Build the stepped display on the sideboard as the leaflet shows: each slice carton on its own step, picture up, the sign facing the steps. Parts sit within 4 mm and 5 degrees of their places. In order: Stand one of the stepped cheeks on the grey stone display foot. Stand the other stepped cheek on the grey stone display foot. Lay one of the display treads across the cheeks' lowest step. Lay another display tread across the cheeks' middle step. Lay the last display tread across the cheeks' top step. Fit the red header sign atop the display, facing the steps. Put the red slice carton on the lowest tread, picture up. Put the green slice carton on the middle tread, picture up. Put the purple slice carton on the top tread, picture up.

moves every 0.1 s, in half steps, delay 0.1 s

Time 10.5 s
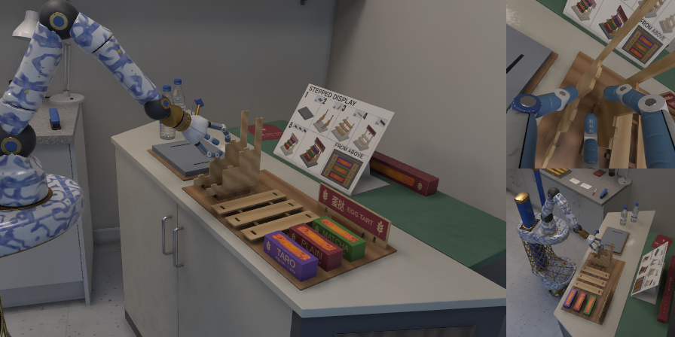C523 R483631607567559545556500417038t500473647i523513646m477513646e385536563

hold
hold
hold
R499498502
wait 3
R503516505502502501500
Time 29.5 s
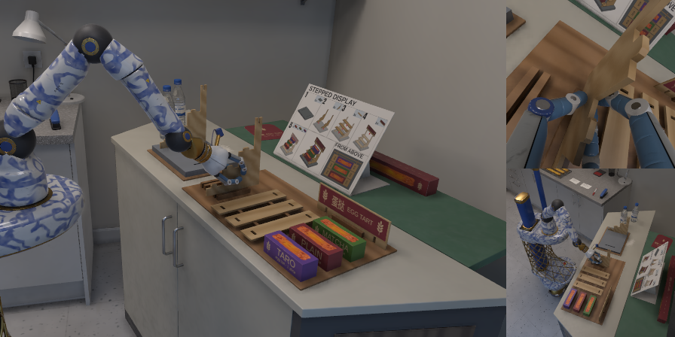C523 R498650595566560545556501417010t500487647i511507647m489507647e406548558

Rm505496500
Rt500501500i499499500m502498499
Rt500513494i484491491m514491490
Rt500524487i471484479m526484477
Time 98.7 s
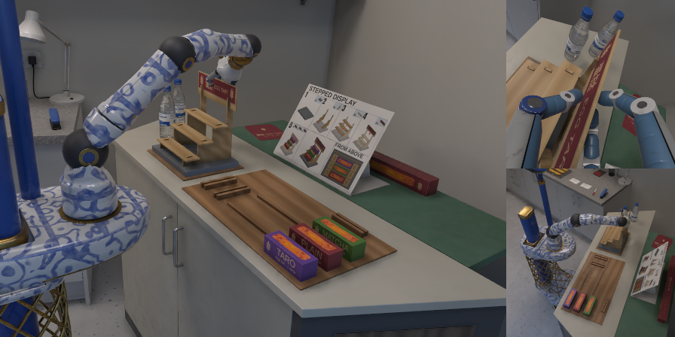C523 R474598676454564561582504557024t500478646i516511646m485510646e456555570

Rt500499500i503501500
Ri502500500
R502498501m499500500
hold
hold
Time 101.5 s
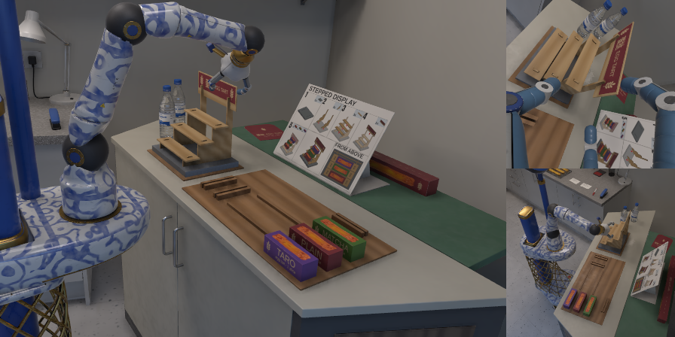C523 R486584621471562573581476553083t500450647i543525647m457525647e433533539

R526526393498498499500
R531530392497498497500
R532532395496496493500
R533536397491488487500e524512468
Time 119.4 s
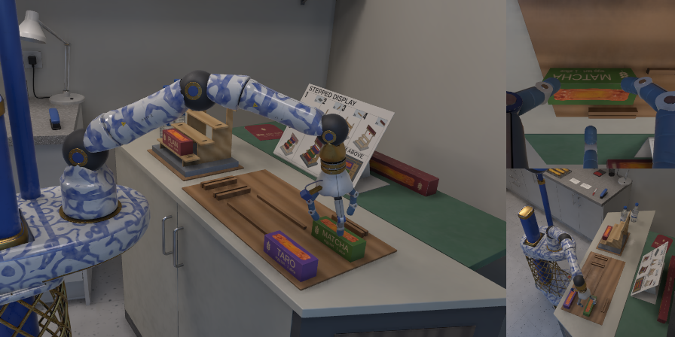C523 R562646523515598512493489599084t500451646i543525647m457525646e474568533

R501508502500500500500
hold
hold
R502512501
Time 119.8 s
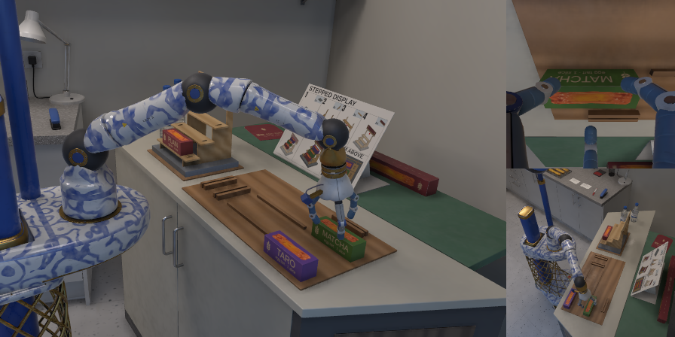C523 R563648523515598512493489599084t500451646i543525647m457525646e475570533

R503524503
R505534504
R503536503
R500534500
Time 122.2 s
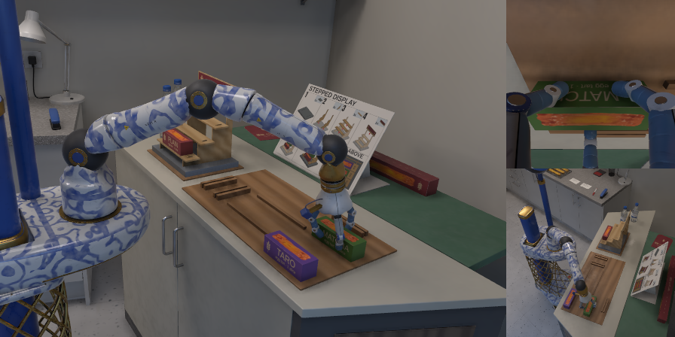C523 R563657524515598512493489599063t500461647i534519647m465520648e477573533

R500450500
R496440505
R477436527
R455440553
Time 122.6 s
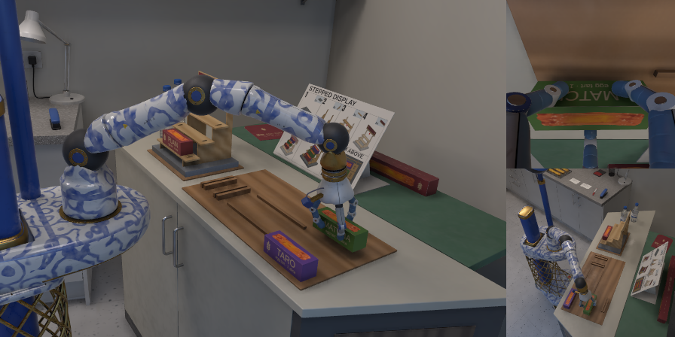C523 R563649524515598512493489599063t500461647i534519647m465520648e476570533

R439444571502500501500
R433450578502498501500
R432454580504498501500e433432542
R429456581504498501500
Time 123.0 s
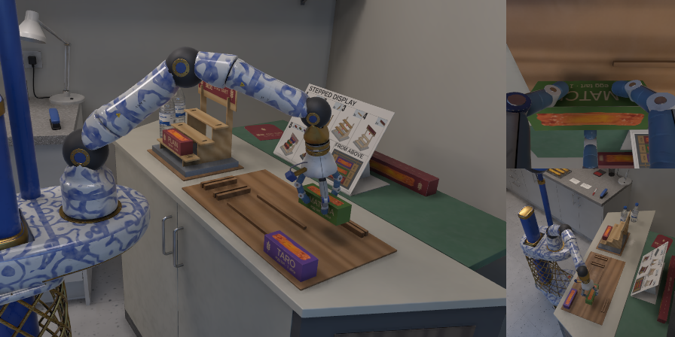C523 R552637537516598513492488599063t500461647i534519647m465520648e464554541

R429456583504498501500
R429458583504496501500
R429460583
R429460583503498503500
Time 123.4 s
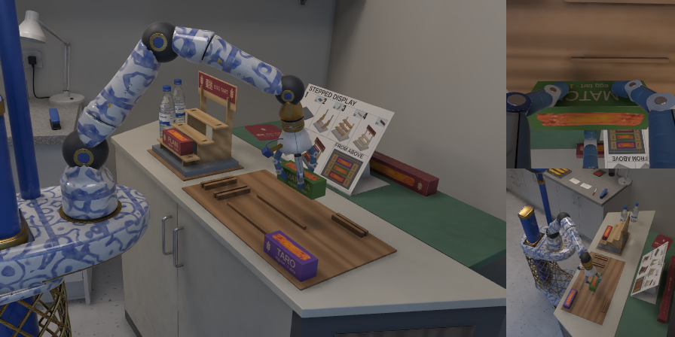C523 R537628554516597516491486599063t500461647i534519647m465520648e449542547

R429460583506498502500
R431460582
R429460581504498501500
R431460583
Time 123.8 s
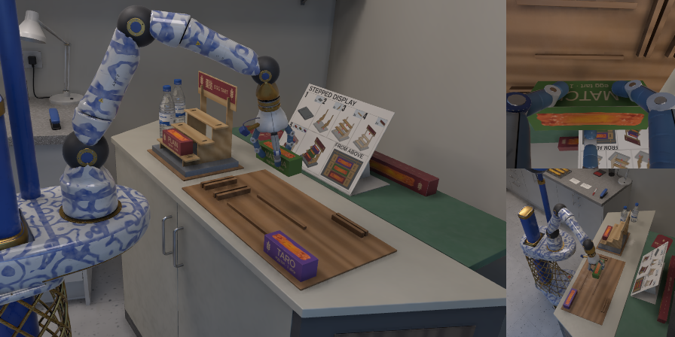C523 R522620571516597518490483598063t500461647i534519647m465520648e434534549

R431462583501498502500
R429466583
R428470585
R426476586
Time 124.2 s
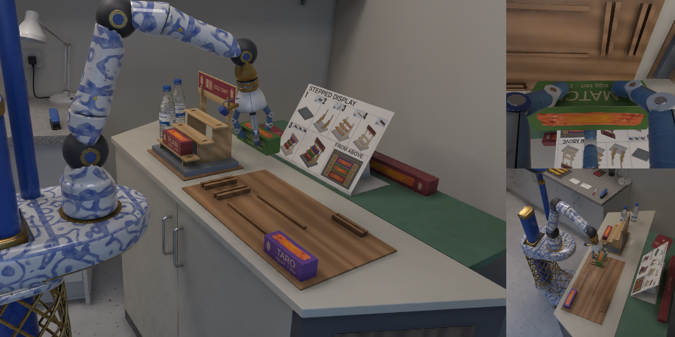C523 R507612588516597519489483598063t500461647i534519647m465520648e423531549

R426484586499502502500
R424492586498502501500
R424498586498502501500
R422502585498502501500
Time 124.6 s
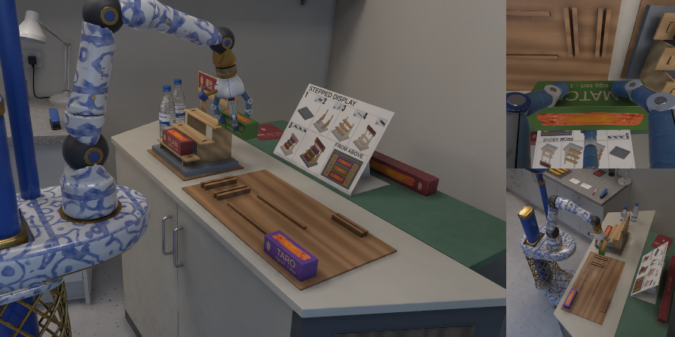C523 R493609603516597517490484598063t500461647i534519647m465520648e416529549

R422508585498502501500
R423514583498502501500
R424516584498502501500
R425520582496502501500
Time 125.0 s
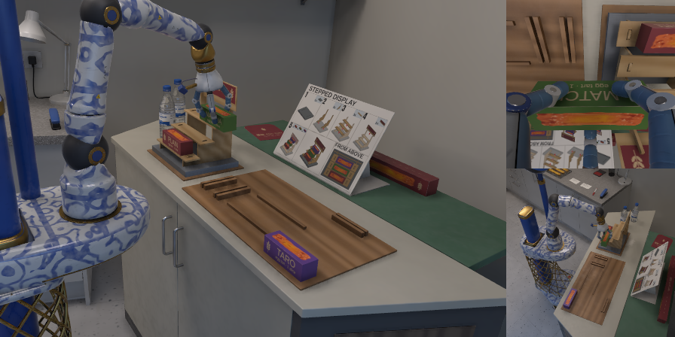C523 R474611622516598514492488599063t500461647i534519647m465520648e414529553

R424524584
R423526583498502499500
R425530582
R430532579499502502500
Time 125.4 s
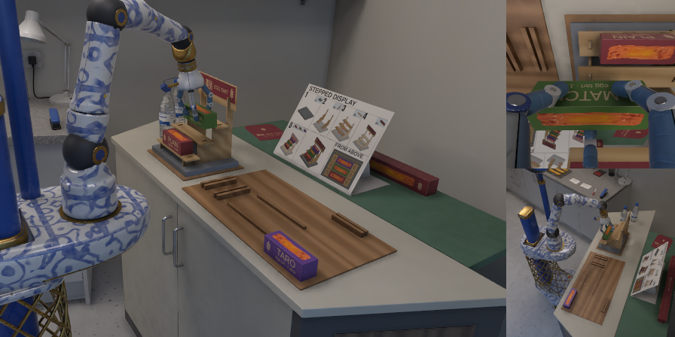C523 R461615637517598510493491599063t500461647i534519647m465520648e415532562

R442534568
R457534552500500500500
R480532532
R497530516
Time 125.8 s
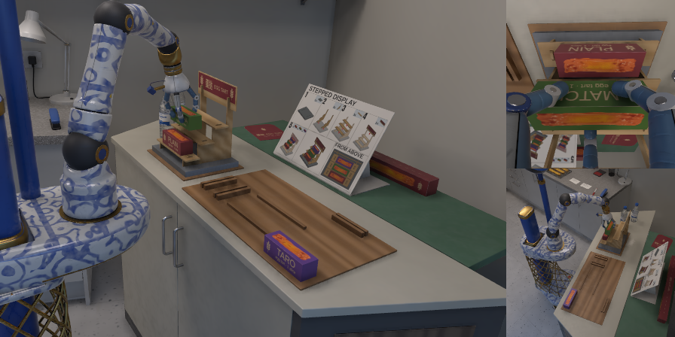C523 R446623653517598508495493600063t500461647i534519647m465520648e416536573

R508530507e500508515
R510526503
R504514501
R502504501
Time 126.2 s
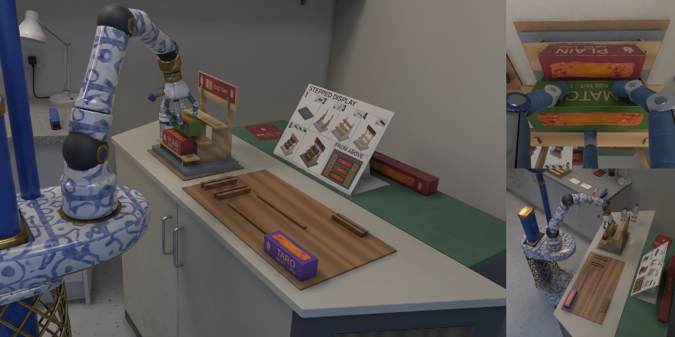C523 R446629656517598509494492600063t500461647i534519647m465520648e416538577

hold
hold
hold
R502502499502500501500
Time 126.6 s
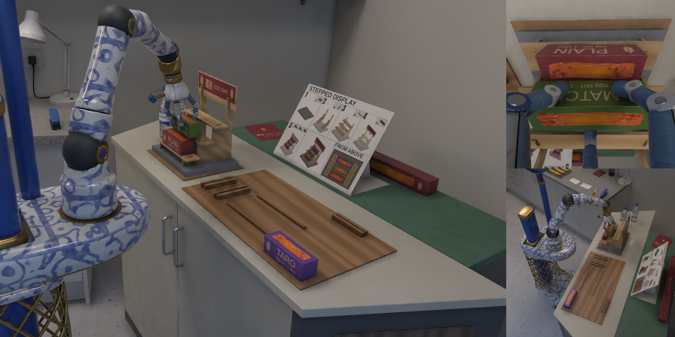C523 R447630656517598509495492600063t500461647i534519647m465520648e416538577

R504504501
R504506501502498499500
R502508501
R502508501
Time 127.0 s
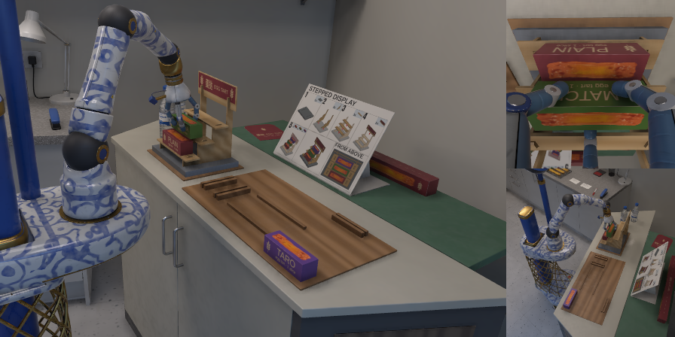C523 R447631656518598510494491599063t500461647i534519647m465520648e417538577

R502508501
R502508501
R500508500
R500498500
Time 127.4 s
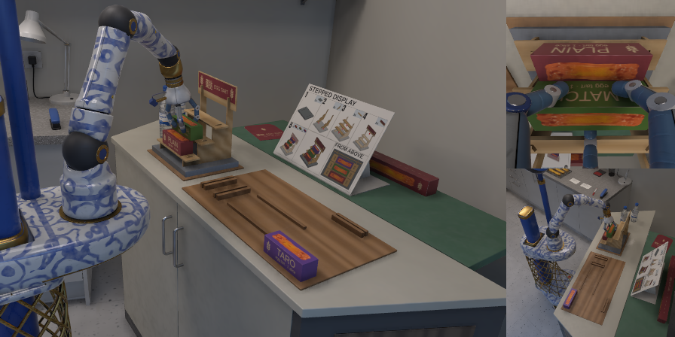C523 R448632656518598511494490599063t500461647i534519647m465520647e417538577

hold
hold
hold
hold
hold
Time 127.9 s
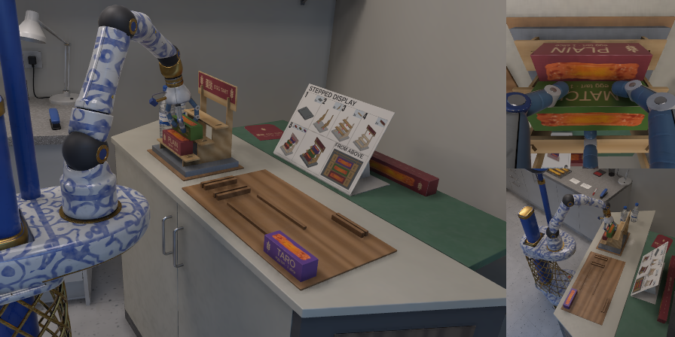C523 R448632656518598511494490599063t500461647i534519647m465520648e417538577

Rt500499500i500501500m501500500
Rt500499500i500501500m501500500
Ri501501500m499500500
Rt500499500i501501500m499500500
Rt500498500i502501500m499500500
Rt500497500i503502500m498501500
Rt500494500i505504500m496502499
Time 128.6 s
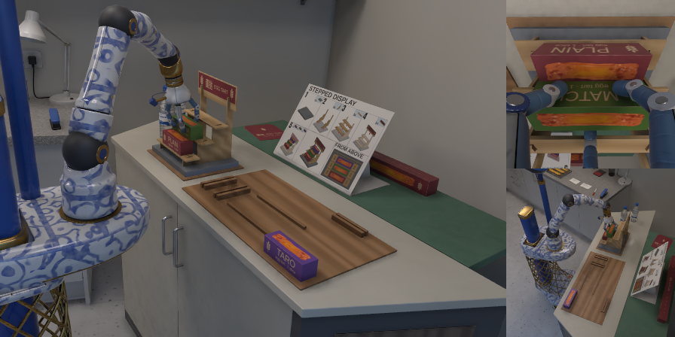C523 R448632656518598511494490599067t500459647i535519647m462521648e417538577

Rt500496500m497502499
Rm499501499
Ri501501500
R500496500
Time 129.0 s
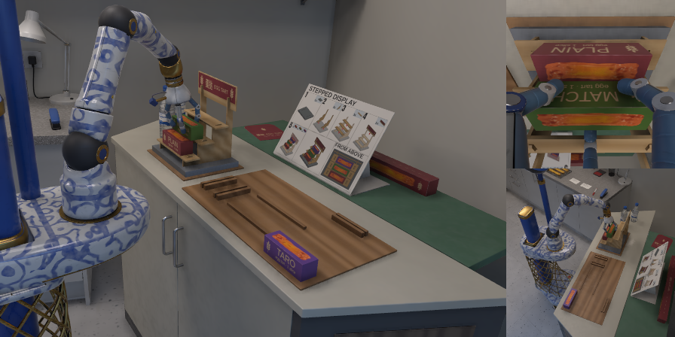C523 R448632656518598511494490599076t500454647i540523647m460523647e417538577

R500488500
R500482500503500497500
R500486500507500490500
R500494500510500482500
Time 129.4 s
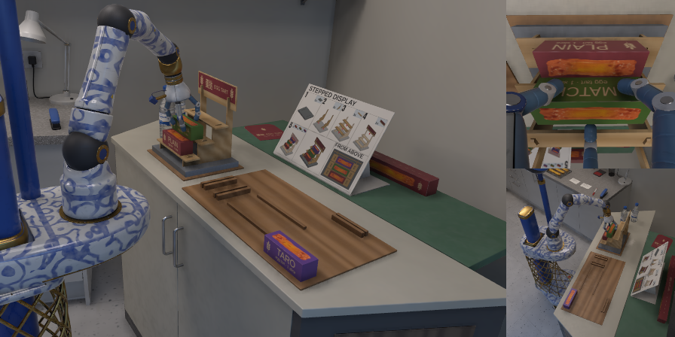C523 R448630657519597512493489599076t500454647i540523647m460523647e416538576

R504498501514500475500
R505502504516500474500
R509502505518500474500
R509504505515500477500
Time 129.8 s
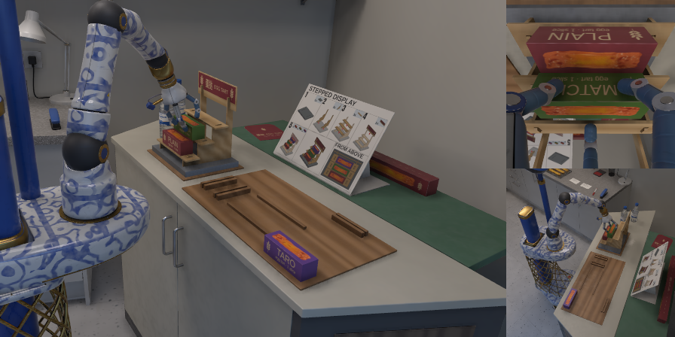C523 R449630657535591522491480598076t500454647i540523647m460523647e412535573

R506504506512498483500
R505502504508500488500
hold
R500500500501500498500
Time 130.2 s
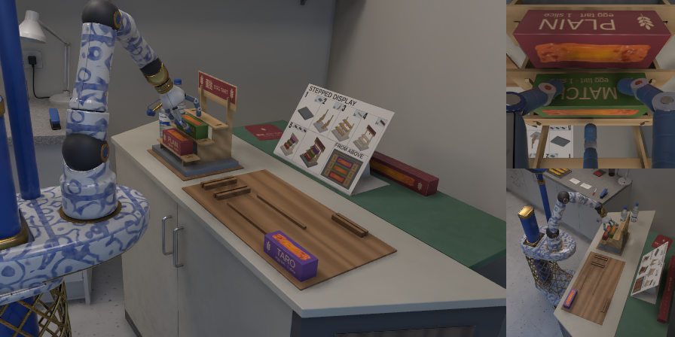C523 R451630659545584529488474596076t500454647i540523647m460523647e408535572

R500500500
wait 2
R488486492t500499500i501501500m499501500
R480468483t500496500i504502500m497502500
R484444476
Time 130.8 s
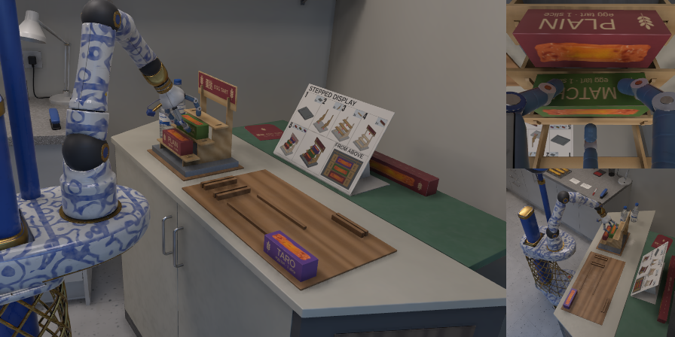C523 R450629658545584529487474596076t500454647i540523647m460523647e408534571

R504426474
R533418474497500503500
R556414473
R571418473495500503500
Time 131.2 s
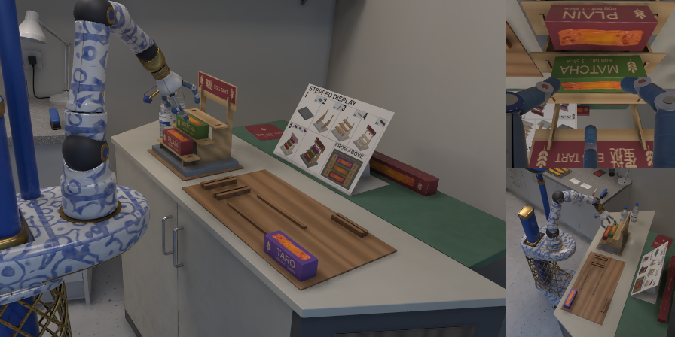C523 R451615653545585529488474596083t500450647i543525647m457525647e407531561

R574422470495502503500
R579426466494502505500
R581434462495502503500
R587444455495500503500
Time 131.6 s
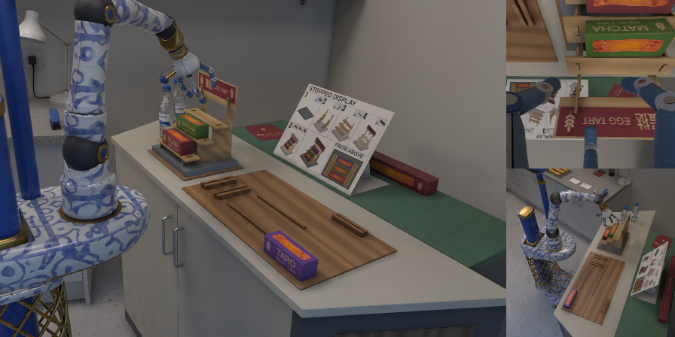C523 R466599647542587526489477597083t500450647i543525647m457525647e409530557

R588454450495500503500
R589470439495502503500
R587486434495502503500
R582502429496502501500
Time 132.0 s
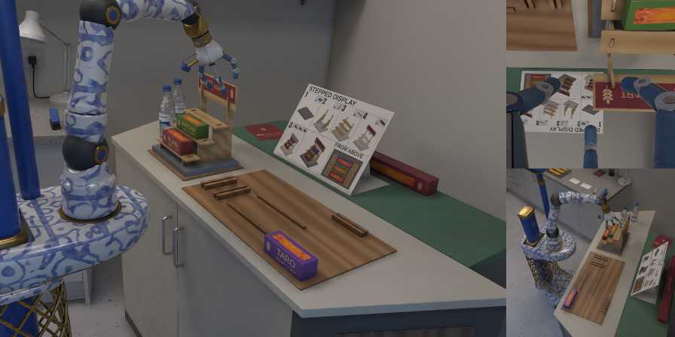C523 R484589637539589523490480597083t500450647i543525647m457525647e413530556

R579516426496502501500
R574528420495502503500
R571534419495500503500
R565540417495500503500
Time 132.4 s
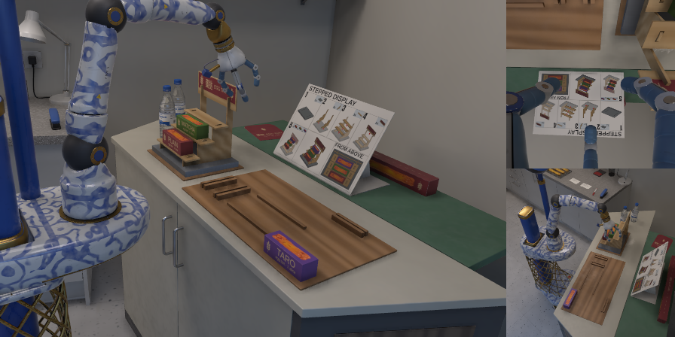C523 R501592622537591520491483598083t500450647i543525647m457525647e417530555

R560542418495500503500
R553542414495500503500
R549540408497502503500
R540538403496502505500
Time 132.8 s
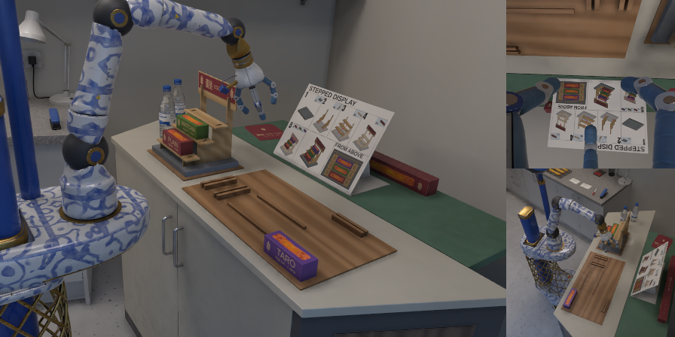C523 R514601605535592517491485598083t500450647i543525647m457525647e421531554

R533536399496500505500
R523536396496500505500
R515534394498500506500
R511534395498500506500
